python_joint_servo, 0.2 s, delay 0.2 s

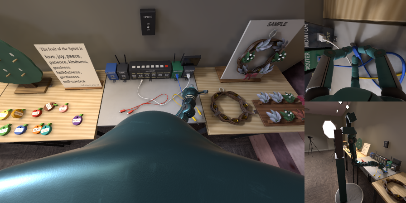R joints 40 0 105 -133 31 -45, 503 -258 20, 65 -22 -73, -69 23 -68, 18, tips 0 -17 152, 15 9 152, -15 9 152. Torso joints 614. Base. Head 1 64. Camera 92 2 687, 44 1 -90, 2 -100 0
arm.servo_j([0.705, -0.006, 1.835, -2.329, 0.534, -0.784])
arm.gripper.move(0.018)
arm.move_thumb(0.000, -0.017, 0.152)
arm.move_index(0.015, 0.009, 0.152)
arm.move_middle(-0.015, 0.009, 0.152)
torso.move(0.614)
base.move(0.000, 0.000, 0.000)
head.move(0.025, 1.120)

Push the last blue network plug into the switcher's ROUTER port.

arm.servo_j([0.708, -0.006, 1.823, -2.308, 0.530, -0.809])
arm.gripper.move(0.013)
arm.move_thumb(0.000, -0.010, 0.152)
arm.move_index(0.015, 0.008, 0.152)
arm.move_middle(-0.015, 0.008, 0.152)
